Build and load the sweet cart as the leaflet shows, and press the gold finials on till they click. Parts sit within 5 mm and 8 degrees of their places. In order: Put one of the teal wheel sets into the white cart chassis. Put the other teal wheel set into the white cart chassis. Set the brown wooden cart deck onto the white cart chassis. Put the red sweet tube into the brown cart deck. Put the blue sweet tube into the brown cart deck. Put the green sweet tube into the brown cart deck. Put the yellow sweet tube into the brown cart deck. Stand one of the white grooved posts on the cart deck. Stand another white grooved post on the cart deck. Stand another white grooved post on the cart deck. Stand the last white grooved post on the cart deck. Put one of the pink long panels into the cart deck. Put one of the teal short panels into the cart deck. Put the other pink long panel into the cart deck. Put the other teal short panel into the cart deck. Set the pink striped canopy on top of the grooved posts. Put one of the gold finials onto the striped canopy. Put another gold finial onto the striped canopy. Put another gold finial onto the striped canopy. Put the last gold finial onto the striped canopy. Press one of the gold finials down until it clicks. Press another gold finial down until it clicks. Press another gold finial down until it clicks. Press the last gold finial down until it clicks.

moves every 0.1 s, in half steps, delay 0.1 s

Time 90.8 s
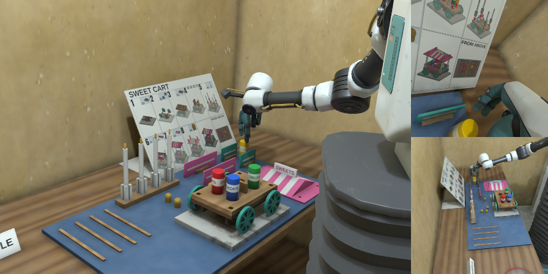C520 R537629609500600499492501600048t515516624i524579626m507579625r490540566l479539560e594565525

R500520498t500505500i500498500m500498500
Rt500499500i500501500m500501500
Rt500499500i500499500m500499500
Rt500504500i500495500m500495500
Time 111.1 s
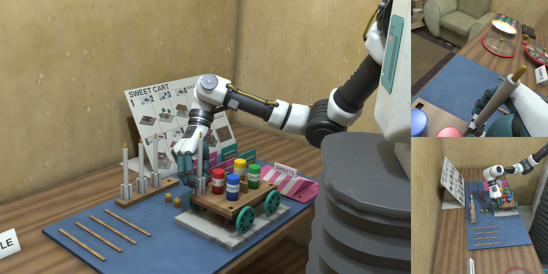C520 R499621502522596482437500423028t516526625i524569625m506569625r490542557l478541552e576581505

R498494498l501500503
R486484508r500500503l500500503
R472472519r500500502l500500502
R462466528500508500500r500500502
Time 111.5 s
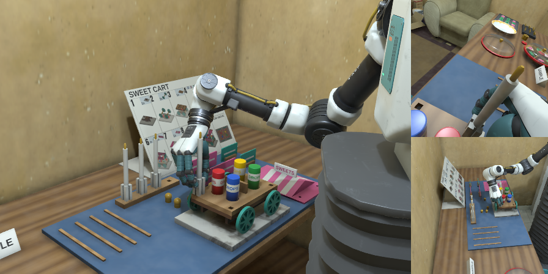C520 R499620503522596482437500423031t515524624i524569625m506570625r490541563l478540557e575581505

R460470527500516500500t500496500i500505500m500505500l501500501
R460486521500528500500r500500501l501500501
R461500513500536500500r500500501
R458512509500540500500m500501500l500499501
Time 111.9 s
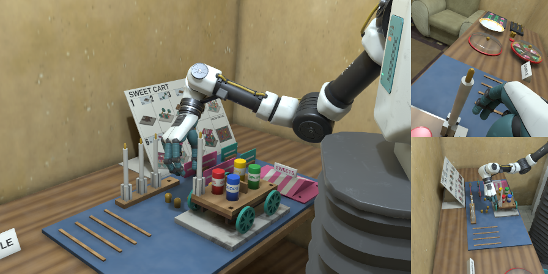C520 R491615508521596479429500429037t515521625i524573625m506574625r490541565l479540558e568578506

R454514506502540500500
R467510500502526500500
hold
hold
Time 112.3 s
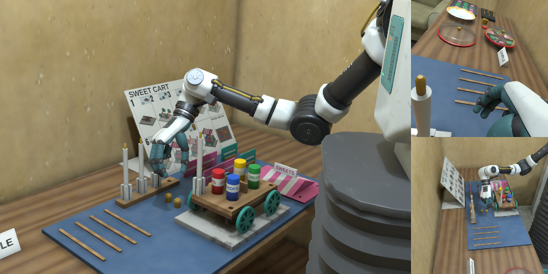C520 R482618510515596475414500449040t515520624i524574625m506575625r490540566l479539559e566579503

R502496498
hold
B500497495
B500488481
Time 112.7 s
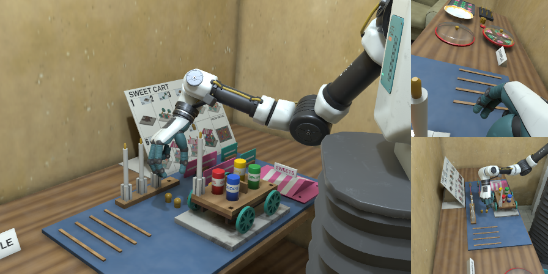C520 R482618510515596475414500449040t515520624i524574625m506575625r490540566l478539559e566579503

B500478463
B499470450
B499470449
B499474458
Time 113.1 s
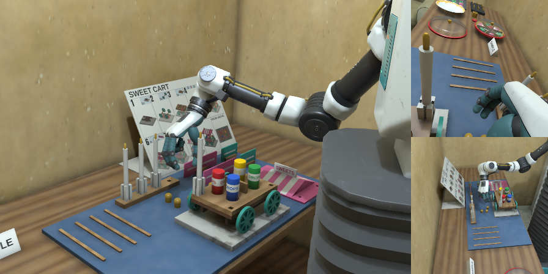C520 R492618526513596474410501457040t515520624i524574625m506575625r490540566l479539559e576579513

B500486477
hold
R493492482502500500500
hold
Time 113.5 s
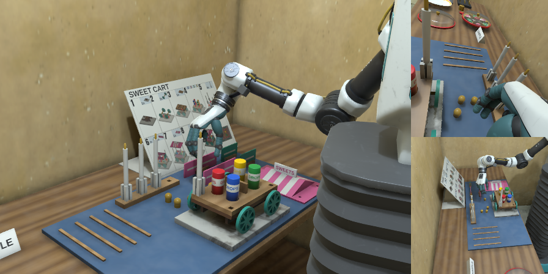C520 R504618542510596473407500464040t515520624i524574625m506575625r490540566l479539559e586579520

hold
hold
hold
hold
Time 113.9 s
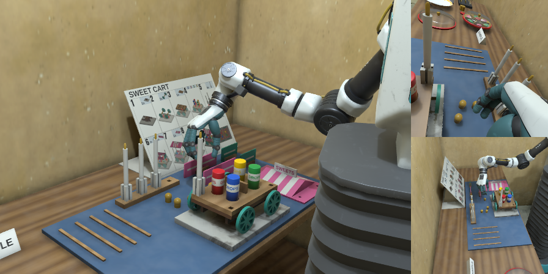C520 R503618540510596473407500464040t515520624i524574625m506575625r490540566l479539559e585579520

hold
hold
hold
R489502504500514500500
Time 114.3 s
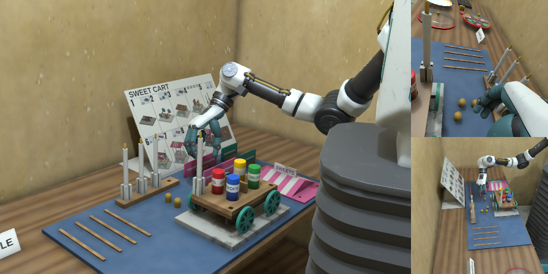C520 R503618540510596473407500464040t515520624i524574625m506575625r490540566l479539559e586579520

R476508510500530500500
R467512512500540500500
R465512512500540500500
R463512514500538500500
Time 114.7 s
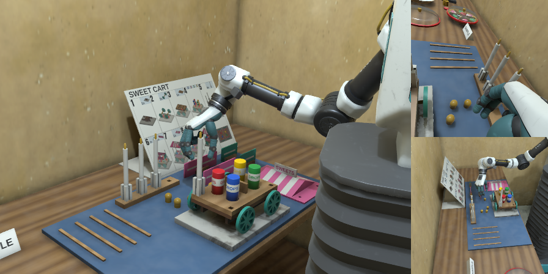C520 R499620542506596472402500480040t515520624i524574625m506575625r490540566l479539559e585580518

R463512514500538500500
R463512515502538500500
R465512514502540500500
R463510515502540500500
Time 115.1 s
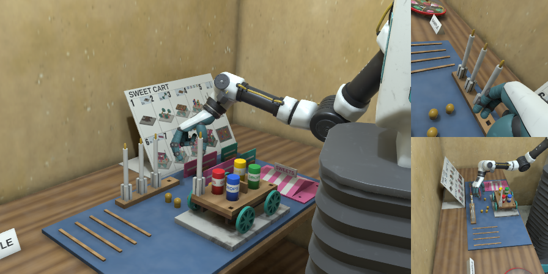C520 R491623545499596470400500506040t515520624i524574625m506575625r490540566l479539559e581581514

R465510514500538502500
R463510512500538502500
R466508510502538500500
R464508508502540500500
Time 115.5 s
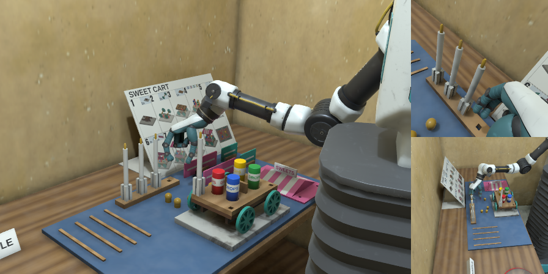C520 R483626548490595472405500532040t515520624i524574625m506575625r490540566l479539559e577582509

R464510508500540500500
R464510506500540500500
R467508504502536500500
R480506498502524500500
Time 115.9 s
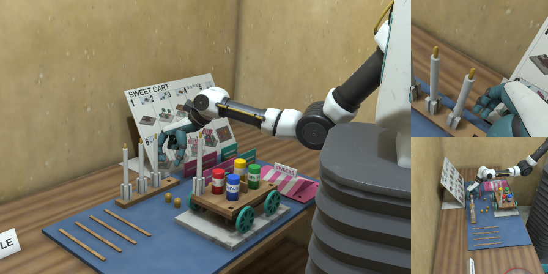C520 R476628551483595475417500556040t515520624i524574625m506575625r490540566l479539559e570582504

hold
hold
R502496498
hold
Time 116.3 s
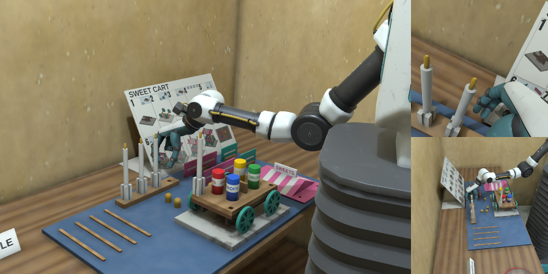C520 R473629551481595477424500565040t515520624i524574625m506575625r490540566l479539559e568582501

R494508491
R482530474
R474542465t500504500i500496500m500495500
R476538467
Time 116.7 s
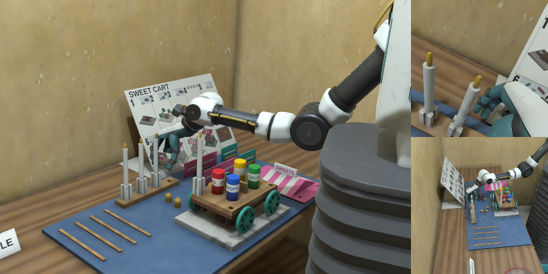C520 R471632549481595477424500564040t515520624i524574625m506575625r490540566l479539559e566581500

R484522479t500502500i499500500m500499500
R494510489t500506499i499498500m500498499r500500499l500500499
Rt499500500i500501500m499500500r500499500l501500500
Rt500506499i500497500m500497500r500500499
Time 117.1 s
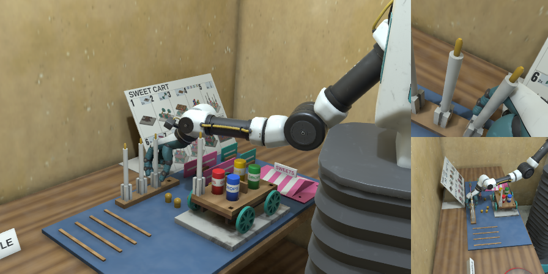C520 R468638545481596477424500564032t516524624i523572625m506571625r490540566l478539559e562580497

Rt500503500i500496500m500497500r500500501l500500501
Rm500496500
Rt500502500i500496500m500496500
Rt500503500i500496500m500496500
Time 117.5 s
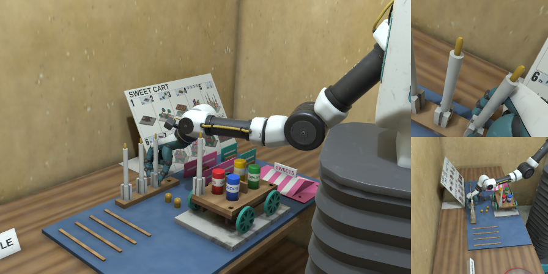C520 R468638545481596477424500564024t515528624i523568625m506567625r490540566l479539560e562580497

Ri500496500m500496500
Rt499500500i500496500m500496500
Rt500501500i500499500m500499500
Rt500509498i500498499m500498499r500500498l501501498
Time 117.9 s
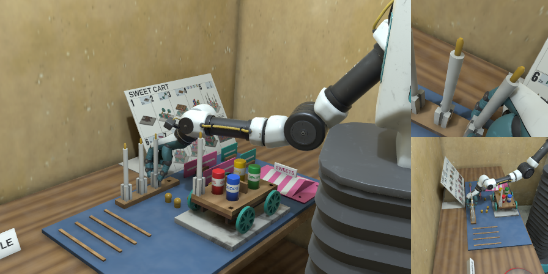C520 R468638545481596477424500564020t515529624i523564625m506563625r490540566l478539560e562580497

Rt501516495i499495498m500495497r500500497
Rt501517495i499493498m500493497r500500497l501500497
Ri499492498m500492497r500500497l501500497
Rr500500497
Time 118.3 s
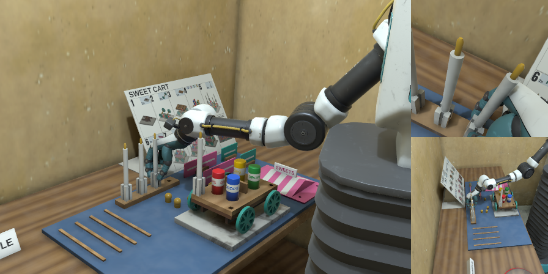C520 R468638545481596477424500564017t515532624i523564625m506564625r490540564l479540558e562580497

Rr500500497l500500498
Rm499492497r500500497l500500498
hold
R500494498t502515495r500501497l500501498
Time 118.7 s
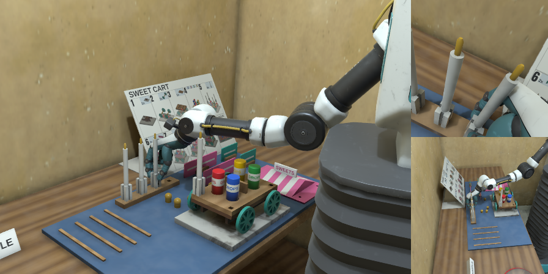C520 R468638545481596477424500564017t515531624i524563625m506563625r490540560l479540554e562580497

R500482498
R502468498
R511456496r499501498l500501498
R523452494
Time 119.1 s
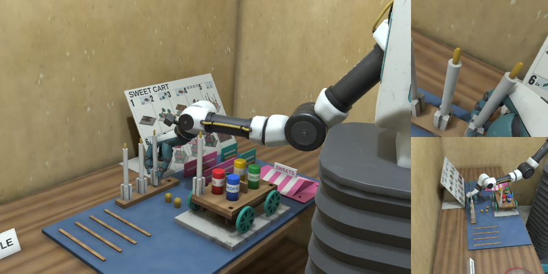C520 R468635545481595478424500565017t516532624i524564625m506563625r490541558l479541552e563581497

R553446489
R580442486r500502499
R599442484
R601442482
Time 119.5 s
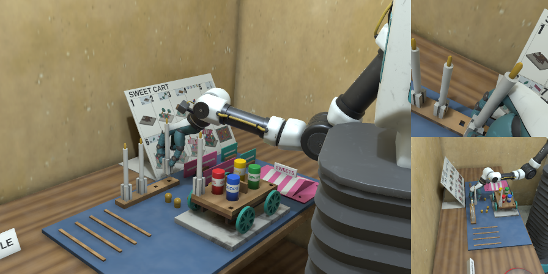C520 R479625543480596478424499565017t516532624i524564625m506563625r490543556l478541551e573586496

R603446482
R603450480
R606458479
R608466479
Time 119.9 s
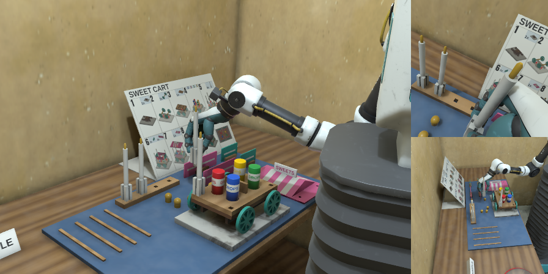C520 R499615540480596478424499565017t516532624i524564625m506563625r490543556l478541551e593592498

R611478480
R610490479
R595506481
R576514483
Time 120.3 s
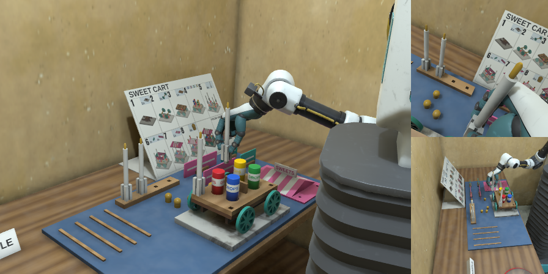C520 R521611537480596478424499565017t516532624i524564625m506563625r490543556l478541551e619589506

R543512490
hold
hold
hold
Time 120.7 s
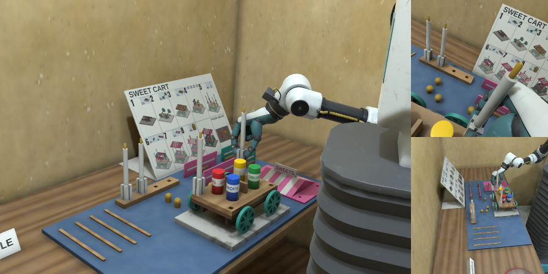C520 R529613535480595478424499564017t516532624i524564625m506563625r490543556l478541551e634582510

hold
hold
hold
R498500500
hold
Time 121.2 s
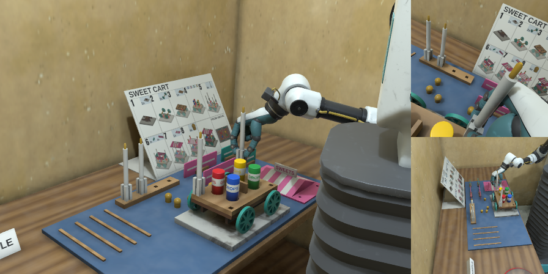C520 R528614535481595477424500564017t516532624i524564625m506563625r490543556l478541551e634582511

R496498499
hold
hold
hold
R498508498500500502500
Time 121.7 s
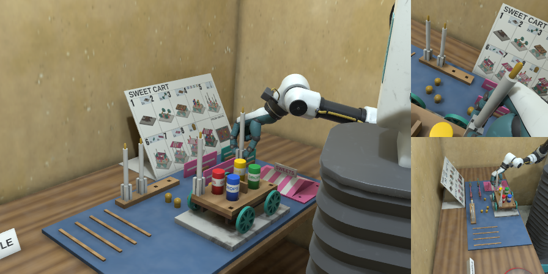C520 R528614535481595477424500564017t516532624i524564625m506563625r490543556l478541551e633582511

R498518498499498504500
R500524498499498504500
R498522498
R498520498
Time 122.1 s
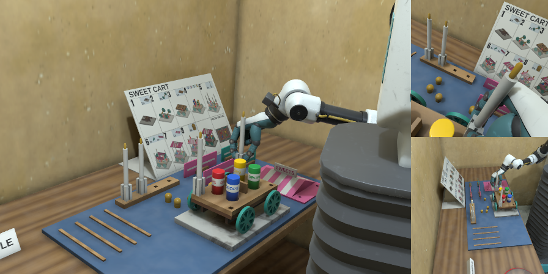C520 R528617535479595477423498564017t516532624i524564625m506563625r490543556l478541551e634583509

R498518498
R498510500
hold
hold
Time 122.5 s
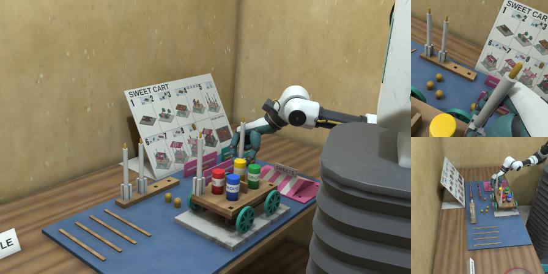C520 R528621535479595477423498564017t516532624i524564625m506563625r490543556l478541551e634584507

R498498498
hold
Rt500507498i499496499m500496499
Rt501500500i500499500m500499500
Rt500498500i500502500m500502500
Rt500496500i500504500m500504500
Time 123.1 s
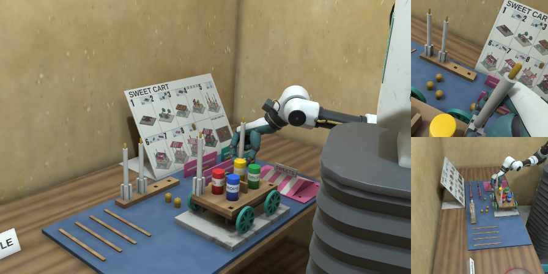C520 R528621535479595477423498564018t516530624i523564625m506563625r490543556l478541551e634584507

Rt500496500i500505500m500505500
Rr500499501l500500501
Rt500498500m500502500r500498504l500499503
Rt499498500m500501500l501497504
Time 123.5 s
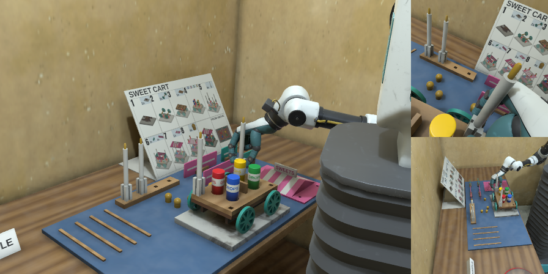C520 R528621535479595477423498564027t516526624i524569625m506568625r490543556l478541551e634584507

R503492505m500501500r500499507l501498505
R513482517r500499505
R521472528r500500504l500499502
R524466535r500500502l500500502
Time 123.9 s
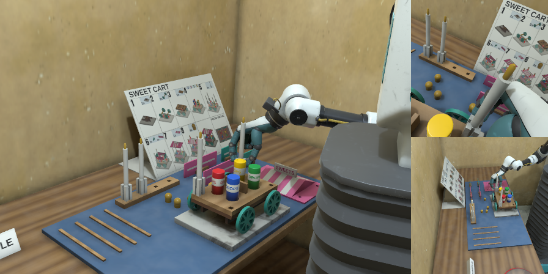C520 R529619537479595477423498564030t515524624i524569625m506570625r490541563l479539556e636582510

R507466538498500502500t500495500i500505500m500505500r500500502
R472472542495500503500
R439478542493502505500l500500501
R420482538493502505500
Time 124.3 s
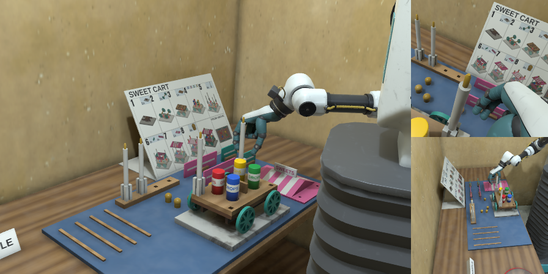C520 R531614544478594476423498564037t515521624i524573626m506573625r490540565l478539558e640569524

R409482528495500503500
R401482520495500503500
R392482511495500503500
R388486502495500503500
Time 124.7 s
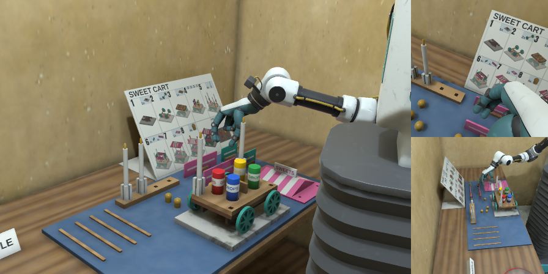C520 R514611551475592471423499564040t515520624i524574626m506575625r490540566l478539559e619580520

R384492489495500503500
R380498478495500503500
R382508468497502504500
R387520463497502504500
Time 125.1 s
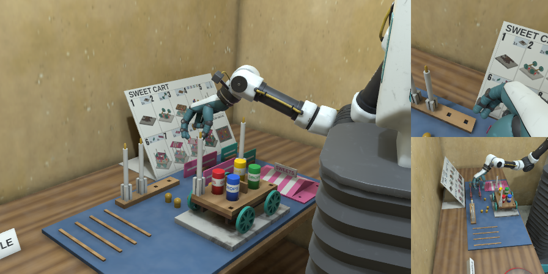C520 R491609550473591467423500564040t515520624i524574626m506575625r490540566l478539559e591586511

R399540461497502504500
R413560464497500504500
R434576474497500504500
R461580489497502504500
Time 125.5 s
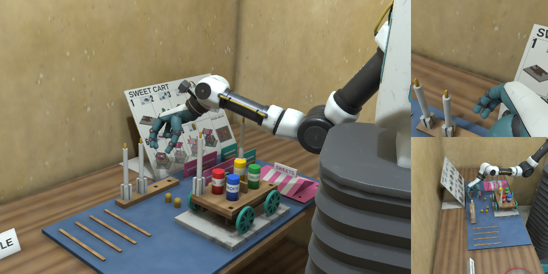C520 R470617542472589465423501564040t515520624i524574626m506575625r490540566l478539559e570583501

R484564499
R498534502
hold
hold
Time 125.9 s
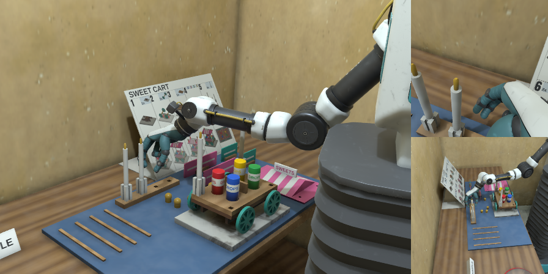C520 R464629541470588463423501564040t515520624i524574626m506575625r490540566l478539559e564581499

hold
hold
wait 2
R504496499
hold
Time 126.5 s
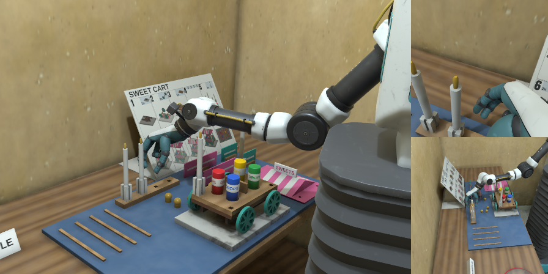C520 R464629541470588464424500565040t515520624i524574626m506575625r490540566l478539559e564581499

hold
hold
R487516481
R476536465t500504500i500495500m500495500
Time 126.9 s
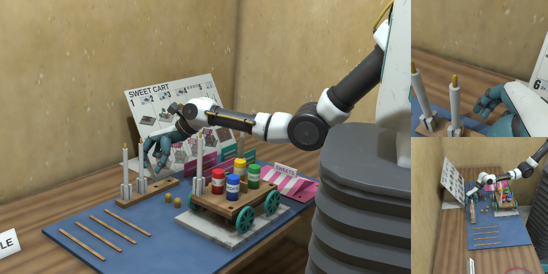C520 R464630541470588464424500565040t515520624i524574626m506575625r490540566l478539559e565581499

R471544458t500505500i500497500m500498500
R479532470t500503500i500497500m500496500
R489516484t500505499i500497499m500497499
R498506491t500499500i500499500m500499500
